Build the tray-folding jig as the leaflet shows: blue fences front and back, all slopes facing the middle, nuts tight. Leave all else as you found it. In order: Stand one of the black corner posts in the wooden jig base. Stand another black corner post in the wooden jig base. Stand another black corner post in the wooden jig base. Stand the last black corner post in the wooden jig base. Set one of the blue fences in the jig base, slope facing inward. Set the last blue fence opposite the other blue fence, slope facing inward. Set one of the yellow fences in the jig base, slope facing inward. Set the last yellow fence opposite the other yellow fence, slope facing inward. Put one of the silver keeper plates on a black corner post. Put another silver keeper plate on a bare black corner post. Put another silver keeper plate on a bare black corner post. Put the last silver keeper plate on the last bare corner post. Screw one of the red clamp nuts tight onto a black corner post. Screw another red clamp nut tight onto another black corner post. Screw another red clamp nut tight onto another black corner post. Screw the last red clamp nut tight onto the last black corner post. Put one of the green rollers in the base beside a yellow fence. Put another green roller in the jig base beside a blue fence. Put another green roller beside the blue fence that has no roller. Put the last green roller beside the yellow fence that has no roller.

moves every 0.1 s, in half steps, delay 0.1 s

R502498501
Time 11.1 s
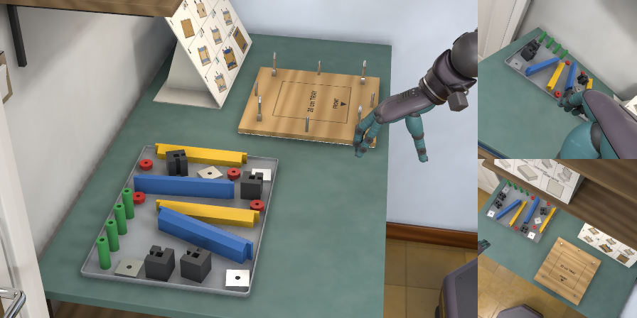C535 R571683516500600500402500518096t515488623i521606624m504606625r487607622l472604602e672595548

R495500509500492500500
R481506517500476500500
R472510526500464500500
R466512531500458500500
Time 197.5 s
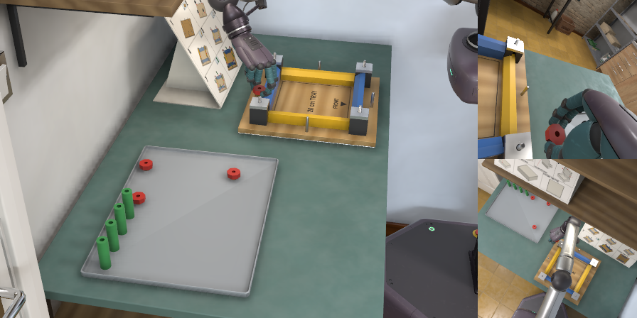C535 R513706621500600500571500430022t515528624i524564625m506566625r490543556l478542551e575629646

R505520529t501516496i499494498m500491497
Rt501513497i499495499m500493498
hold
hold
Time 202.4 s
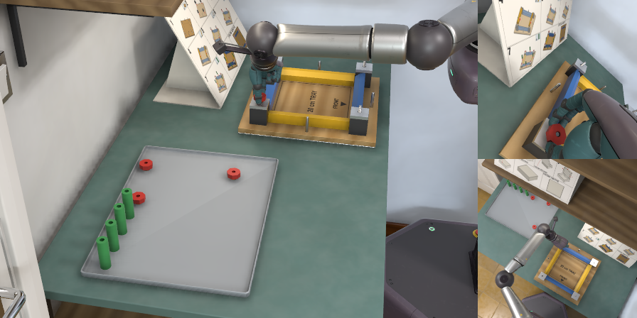C535 R513716628499600500522500598022t513528624i524564625m506567625r490543556l478542551e595656577

R505500504499592497500
Rt504518494i498492498m500489496
hold
hold
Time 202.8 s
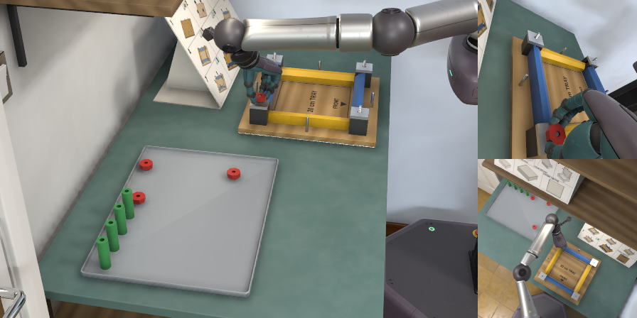C535 R513716628500600501572499569022t514528624i524564625m507567625r490543556l478542551e582657594

R504500501500502500500
Rt503520494
hold
hold
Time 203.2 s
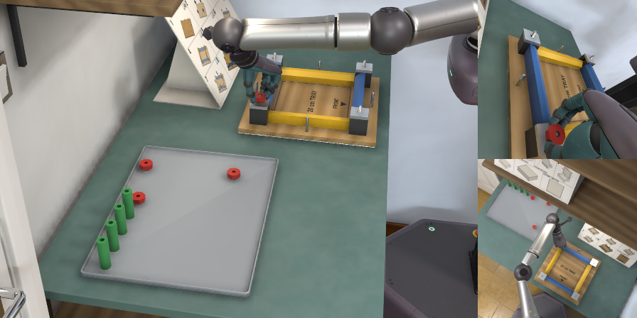C535 R513716628500600501574499567022t515528624i523564625m507566625r490543556l478542551e582657595

R504498499t501510498i499496499m499495499
R505494498499498502500t500499500i500501500m500501500
R505494498499482502500t500498500i500503500m500502500e515504474
R505494498498458499500t500496500i500504500m501505500
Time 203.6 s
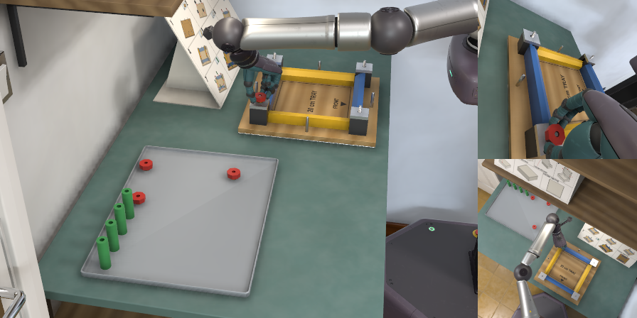C535 R513715628500600501573499568025t515526624i523565625m507567625r490543556l478542551e582656595

R505496498500428500500t500494500i500508500m500506500r500498502l500499502
R504496499500400500500t499494500i500507500r500497504l500499503e579500400
R504496501500380500500t500496500i500504500m499502500r500498506l501498506
R506496502502370501500t500499500l500500504e600486401
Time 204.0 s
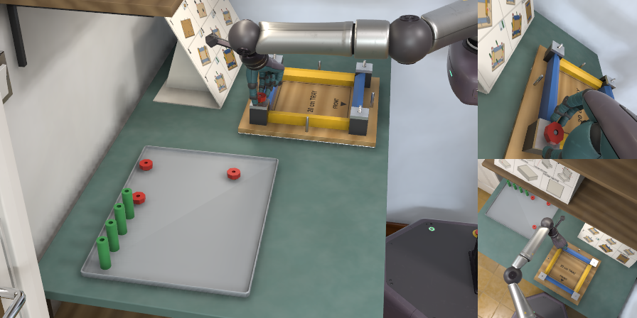C535 R513715627500600499538501592038t515521624i524573625m507573625r490541559l478541553e590656583

R505496504502366501500r500500503l500500502
R505496504504366501500r500500502l500500502
R505496504504370501500r500500502e558406474
R505498504503380503500r500500502
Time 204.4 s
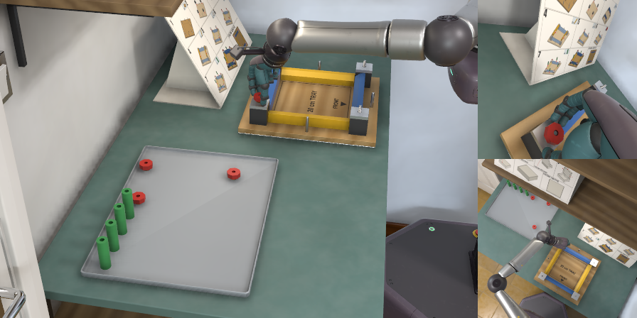C535 R514715627501600499463501593038t515520624i524573625m506573625r490540563l478540557e605650569

R505498504501392503500r500500502l501500502
R505498504501406503500r500500502
R503498503501418503500e470342617
R503498503501430503500l500499501
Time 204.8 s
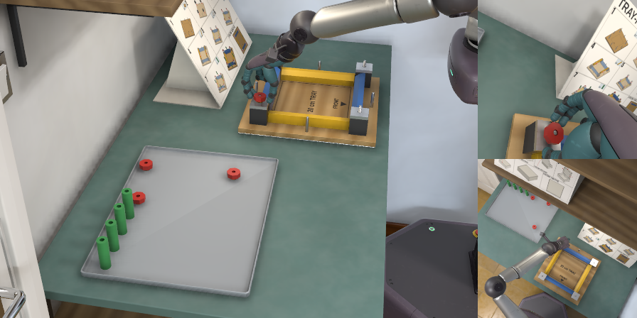C535 R514716628501600500416501554038t515520624i524573625m506573625r490540565l479540559e608626575

R501496503502436501500
R502494501500440500500
R502494501500440500500
R502492501499438502500
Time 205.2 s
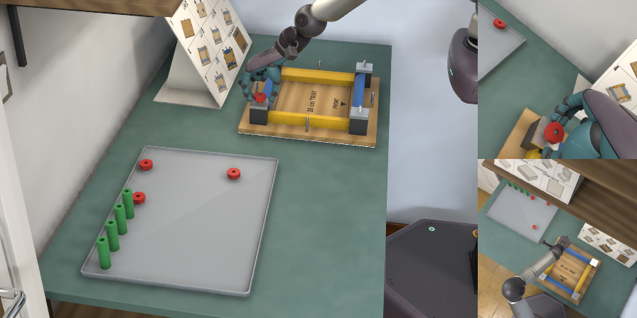C535 R514716628501600500402501519038t515520624i524573625m506573625r490540566l478539560e602604600

R500492500499434502500
R500490500499426502500e483484647
R498494499499414502500e480504607
R500496500499396502500
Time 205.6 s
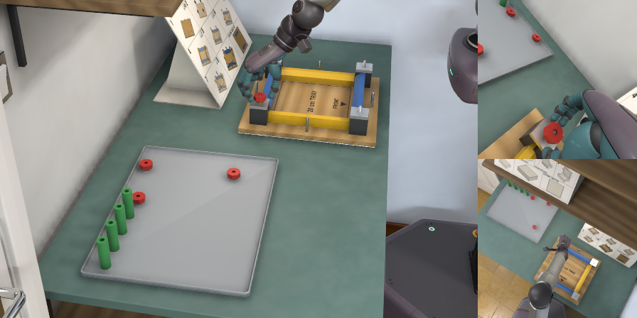C535 R514715628501600501402501480038t515520624i524573625m506573625r490540566l478539560e597596630

R500498500498380499500
R503500503498370499500
R505502504499366497500e445566542
R505502504499366497500
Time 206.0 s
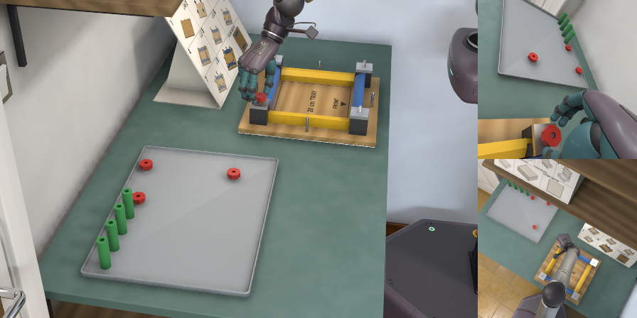C535 R513715628499600501437500423038t515520624i524573625m506573625r490540566l478539560e592600642

R505502504501366498500
R506504502501366498500e435602505
R505504504501366498500
R506502502501366496500
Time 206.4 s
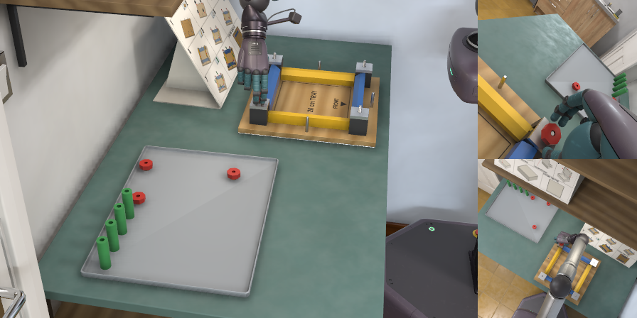C535 R513715628499600500510500400038t515520624i524573625m506573625r490540566l478539560e583614647

R506500502501382496500
R506500502501422496500
hold
hold
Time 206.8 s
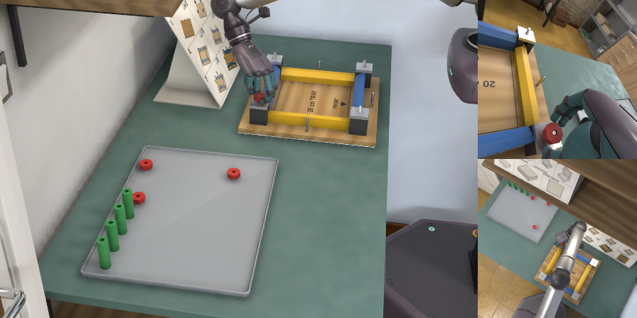C535 R513715628500600500565500424038t515520624i523573625m506573625r490540566l478539560e574630644

hold
hold
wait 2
R502500501
hold
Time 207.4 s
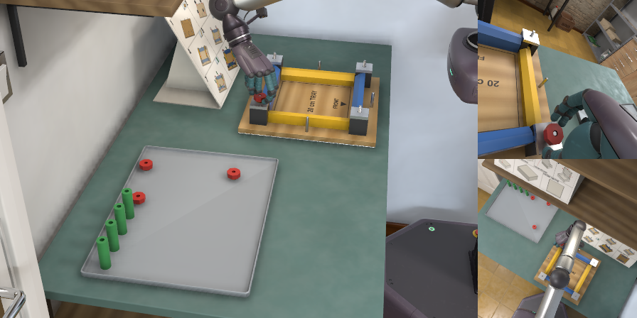C535 R513715628500600500567500426038t515520624i523573625m506573625r490540566l478539560e574632643

hold
hold
R502500501t500503500i500496500m500497500
R502502501t500510500i500495500m500495500
R502502501500502500500t500504500i500495500
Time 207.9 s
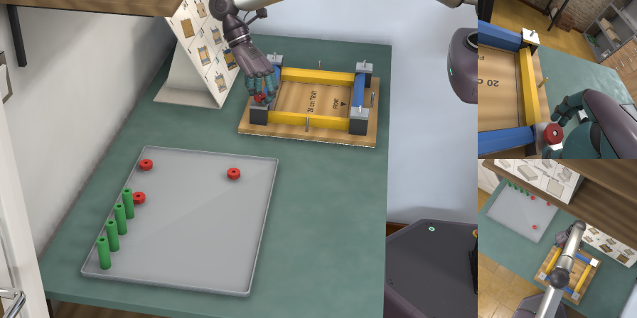C535 R513715628500600500567500426037t515521624i523573625m506573625r490540566l478539560e574632643

Rt500504500i500495500m500495500
R504500501500504500500t500498500i500495500m500495500
R504500501499508502500t500505499i500497499m500498499
R503500503499528502500t501517495i499493497m500494497r500500498l501501498
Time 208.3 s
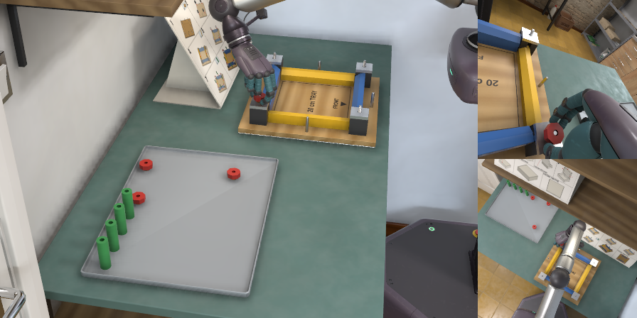C535 R513716628501600501566500425027t515526624i524568626m506568625r490540566l478539560e574632643

R503498503500552500500t503528491i498488496m500490495r500500497
R502498501500586500500t503528490i498487496m499488495l501501497e530430517
R502498501500614500500t504529490i498486496m499486495r500500497
R504496501499632502500t504529489i498485496r500500497l500500498
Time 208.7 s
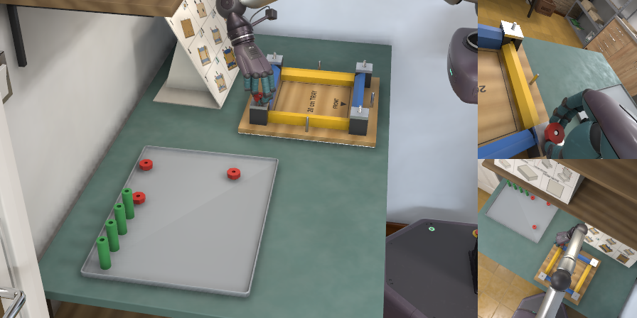C535 R513716628500600501545500411023t515528624i524566625m506567624r490540563l479540558e576626646

R504496501499638502500l500500498e562396498
R504498501499640502500t503528489i498487496m500488495r500500497l500500498
R504498501499640502500
R504498501501642503500t503526491i498489496m500489496r500501497l500501498
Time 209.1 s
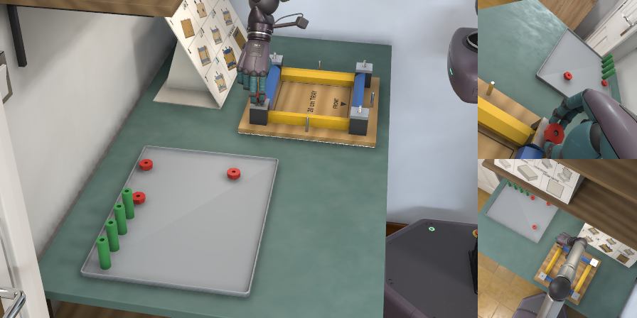C535 R514716628500600500469500405022t515528624i524565625m506565625r490540561l479540555e586608646

R504498501502640501500t502523493i498490497m500491497r500501497l500501498e550442447
R504498501502630501500t502521493i499491497m500492497l500501498
R504498499502616501500t502519494i499492498r500501498l500501498
R504500499502598501500t503517495m500492497
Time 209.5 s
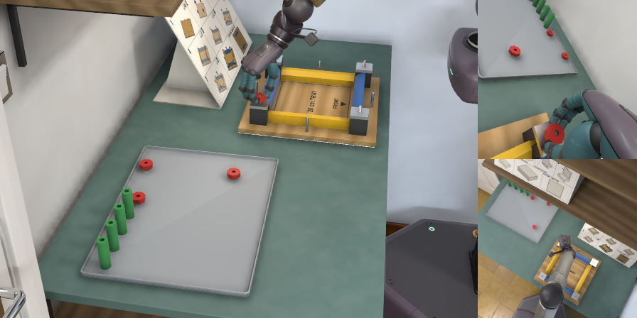C535 R514716628501600500409501458023t514528624i524566625m506566625r490541557l478541552e595598639

R504500499502582501500r500501499
R504500499502570501500t503518494i498490497m499490496r499502499
R503500499502564501500t502520494i498489497m499489496
R503500499502564501500t502521493i498487496m499488495
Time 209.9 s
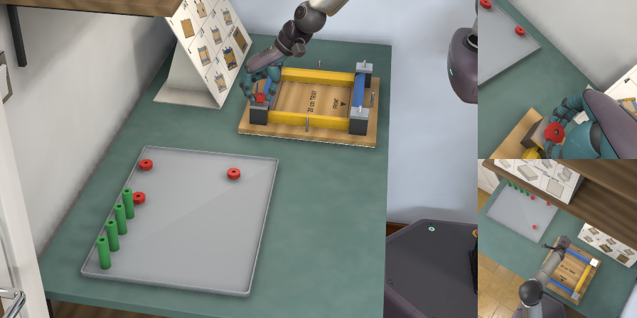C535 R514716628501600500400501510023t516529624i524567625m506567625r490542556l478542551e599598615

R503498499502566501500t502524491i498485495m500487495
R501498498502572501500t502525491
R501498498504582499500t502526490m500487495
R501496498504594499500
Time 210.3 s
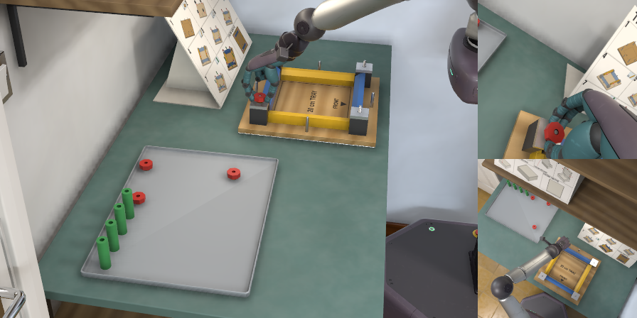C535 R514716628500600499412501547022t516529624i524566625m506567624r489543556l478542551e606617582

R501496498504606499500e509680431
R501498498503618499500t503525491i498487496
R503498499502628501500e452614515
R502498501502636501500t503523492i498488497m500488496
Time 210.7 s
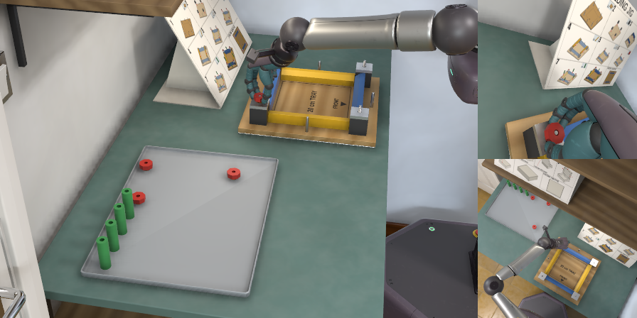C535 R514716628500600499452501588022t515529624i524566625m506567625r489543556l478542551e608646568

R502498501503640499500t503522493m500489496e404550581
R502498501501642498500t503521493i498489497
R502498501501642498500t503520494m499490496
R502496501501616498500t503518494i498490497
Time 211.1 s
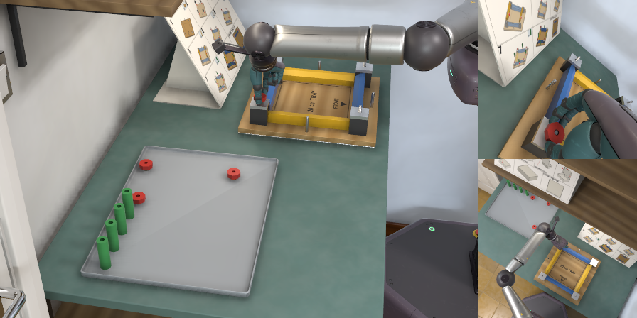C535 R514716628499600500530500595023t515529624i524566625m507567625r489543556l478542551e594657579

R502496501499572497500
R504496501m500491497
R504496501498510499500t503521494i498489497m500490497
Rt503523492i498488496m500489496
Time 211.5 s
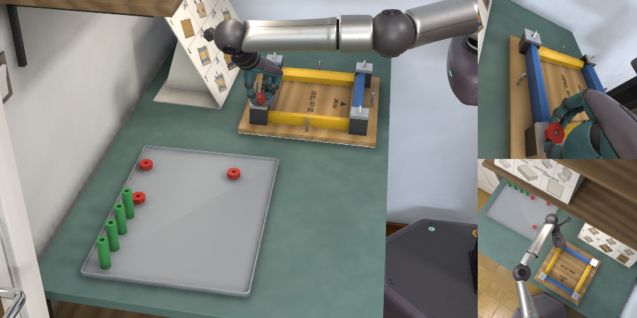C535 R513716628500600501573499568023t516528624i524566625m506567625r489543556l478542551e582657594

hold
Rt502518495i499491498m500492497
R502494501t500506498i500497499m500497499
R502492501500494500500t500499500i500501500m500501500
R502492501500474500500t500497500i500503500m500503500
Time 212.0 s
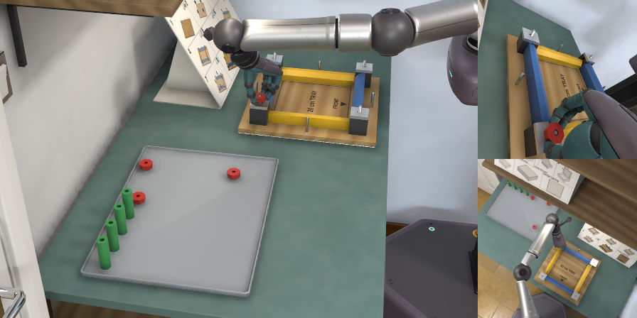C535 R513716628500600501574499567024t516527624i524567625m507567625r489543556l478542551e582657594

R502494501500446500500t500495500i499505500m500505500
R504498499498414499500t500493500i499507500m500506500r500498504l501498503
R504500499500390500500t499495500i500504500m500504500r500499503l500499503e585494396
R506498502500376500500r500498507l501498505
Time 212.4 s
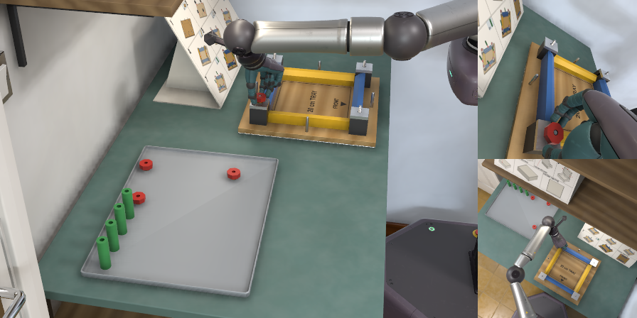C535 R513716627500600500548500588036t516521624i523573625m507573625r490542557l478541552e587656586

R506496502502368501500r500500504l500499503
R505496504502366501500r500499503l500500502e592448430
R505498504502366501500r500500502l500500502
R505496504503372503500r500500502
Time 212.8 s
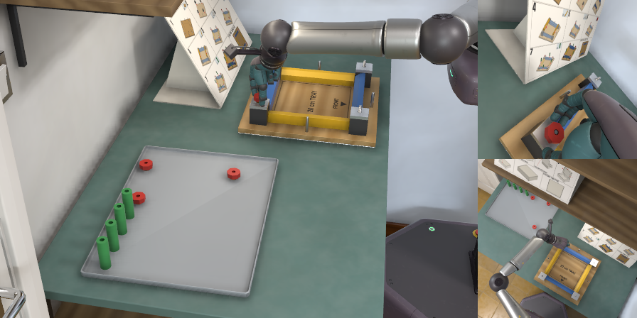C535 R514715627501600499474501597038t515520624i524573625m507573625r490541562l478540556e603650571

R505496504503380503500r500500502
R505498504501396503500r500500502l501500502e495338576
R505500504501410503500
R503498503501424503500r500499501
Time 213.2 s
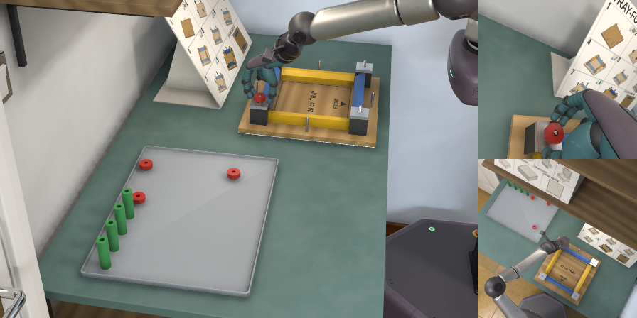C535 R514716628501600500419501559038t515520624i524573625m507573625r490541565l478540559e608628575

R504496501501432503500r500499501
R502494501502438501500
R502494501500440500500
R502494501500438500500l500499500
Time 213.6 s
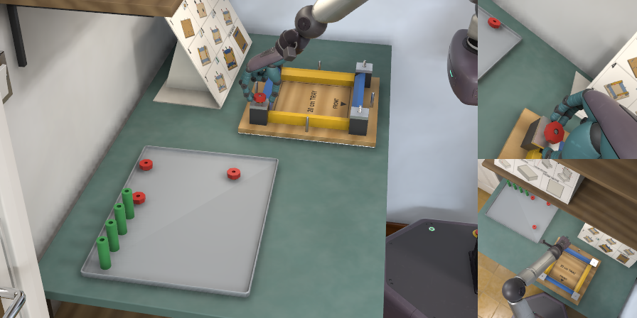C535 R514716628501600501403501523038t515520624i524573625m507573625r490540566l479540559e602604601

R500492500499438502500
R500492500499430502500
R498492499497422501500
R498494499497404501500
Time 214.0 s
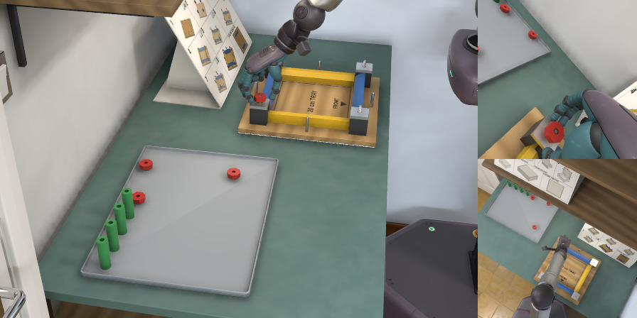C535 R514716628501600501400501491038t515520624i524573625m507573625r490540566l478539559e598596632

R500496500497388501500e479542639
R501496503497376501500
R502498501496368499500
R504502501499366497500
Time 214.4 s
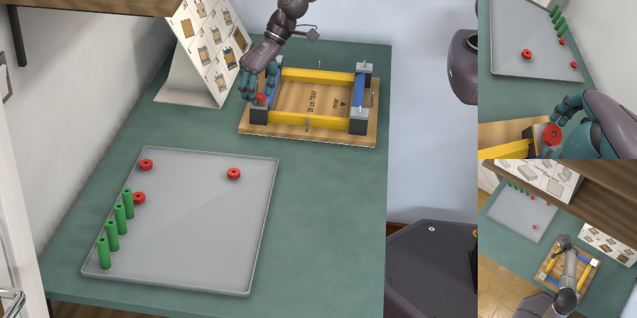C535 R513715628499600502429501429038t515520624i524573625m507573625r490540566l478539559e595601657

R505504504499364497500
R505504504499366497500
R505504504499366496500
R506504502501366496500e427614454
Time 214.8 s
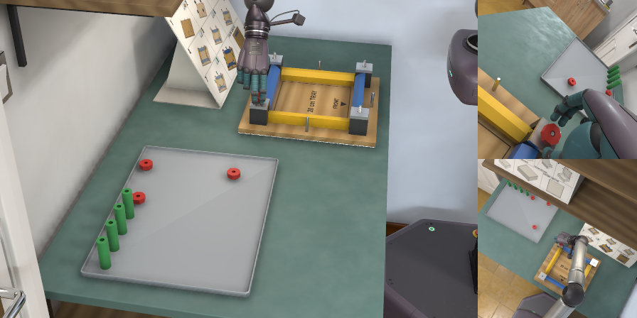C535 R513715628498600500500500400038t515520624i524573625m507573625r490540566l478539559e586615664

R506504500501368496500
R506502500501400496500
R506502500501442496500
R506502500
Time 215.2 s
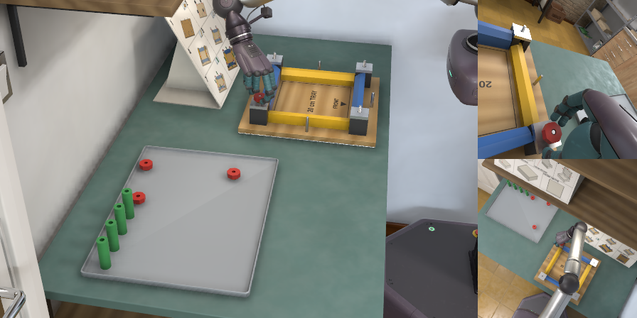C535 R513715628499600500563500422038t515520624i524573625m507573625r490540566l478539559e576631656

hold
hold
hold
hold
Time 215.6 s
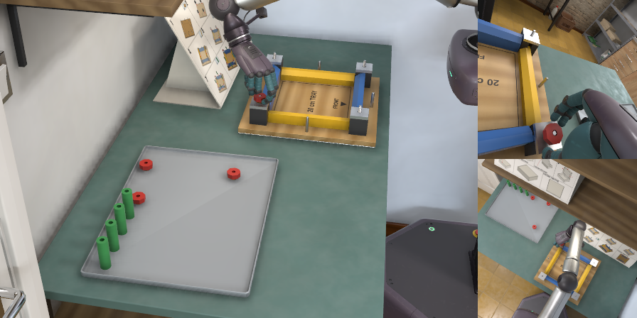C535 R513715628500600500567500426038t515520624i524573625m507573625r490540566l478539559e575634654

R504502501t500503500i500496500m500497500
R504502501500502500500t500510500i500495500m500495500
Ri500495500
R502500501500504500500t500503500i500495500m500495500
R502500501t500497500i500495500m500495500
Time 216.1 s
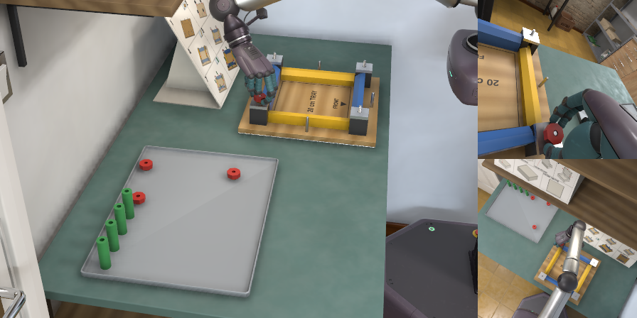C535 R513716628500600500567500426028t515526624i524569625m507569625r490540566l478539559e575634654

R502500501500506500500t500501500i500499500m500499500
R502500501500526500500t501517496i499494498m499494498r500500498l501501499
R501500503500550500500t503531489i498486495m499487494r500500497l501501497
R504498501499584502500t504536485i497482494m499483492
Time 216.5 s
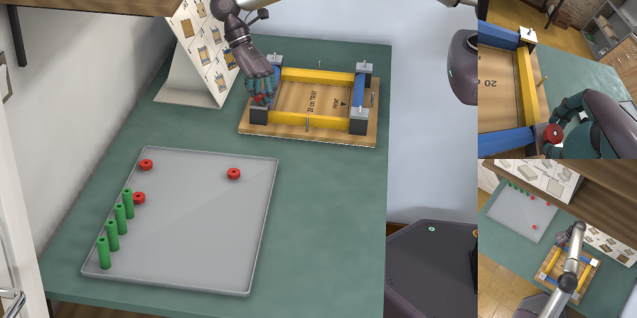C535 R513716628500600500565500424027t515525624i524567626m507567626r490540566l478539559e575634655

R504498501499608502500t504532487i497484495m500484493r500500497l501500497
R504496501499626502500t503531488i497484495r500500497l501500498
R504496501500632500500t503529489i497485495m499486494l500500498e565398520
R504498501500634500500t503526491i498487496m499488495r500500497l500500498
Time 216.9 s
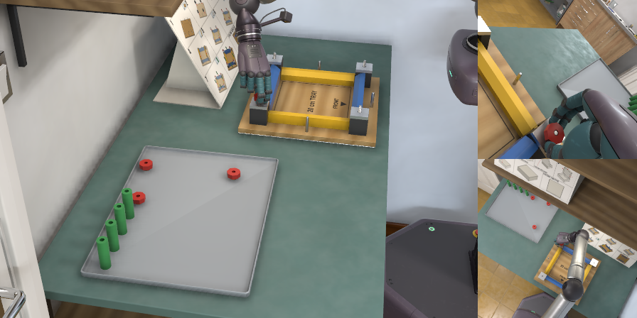C535 R513716628500600501512501401022t515528624i524565625m507566625r490540562l479540556e583620663

R504498501499636502500t503523492i498489497m499489496l500500498
R502498501499636502500t503521493i498491497m500490496r500501497l500501498
R504498501501634503500t503519494i498491498m500491497l500501498
R504498501502626501500t503518495i498492498r500501498
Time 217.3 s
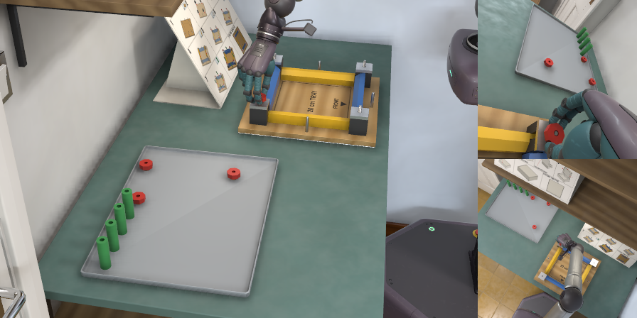C535 R514716628501600500438500422023t514528624i524565625m506566625r490540559l479540553e593605661

R504498499502614501500t503517495i499492498m500492497r500501498l500501498
R504500499501596503500
R504500499501580503500r500501499l500501499
R502500501502568501500t503517495i498490497m500490496r500502499
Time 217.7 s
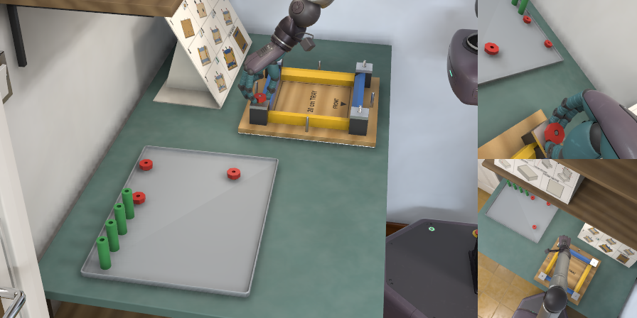C535 R514716628501600500402501479023t514529624i524566625m506568625r490541556l478541551e597597643

R502500501502562501500t503519494i498488497m499488496
R503500499502558501500t502521493i498487496
R503500499502556501500t502522493m499487496
R503498499503558499500i498486496
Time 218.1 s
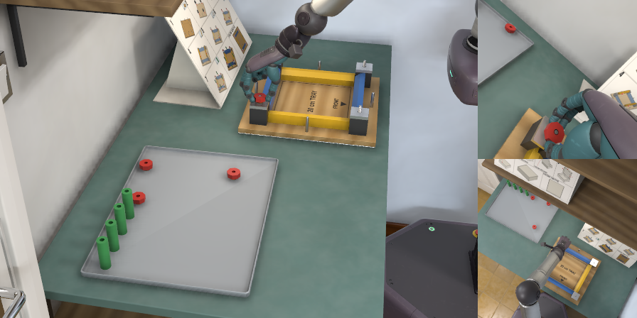C535 R514716628500600499402500518023t516529624i524567625m506567625r490543556l478542551e600599612

R501498498503562499500e542644305
R501498498503572499500i497487496m500489496
R501496498504586499500
R501496496504600499500t500521493i497489497m500490496
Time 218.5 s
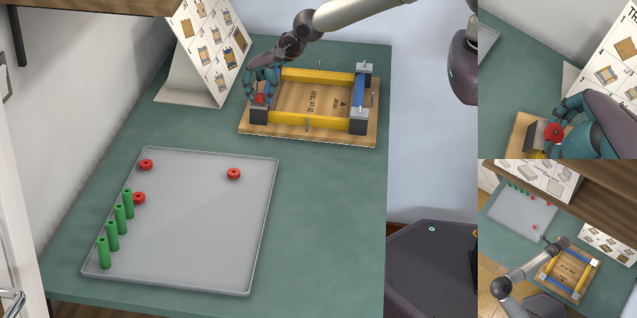C535 R514716628500600498415501552022t516528624i525566625m506566625r490543556l478542551e606619581

R501498496504612499500t500520494m500491497
R503498499503622499500i499490497e468640489
R503498499502630501500t501519494
R502498501502634501500
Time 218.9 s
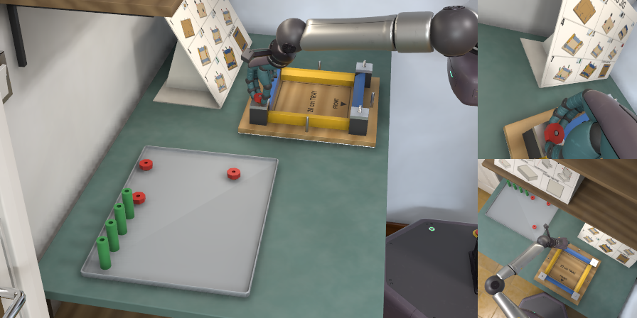C535 R514716628500600499461501592023t514528624i524566625m506567625r490543556l478542551e607647569

R502498501502636501500t502518494
R502498501501636498500t503518495i498491498e393526613
R502498501500634500500
R504496501499600497500
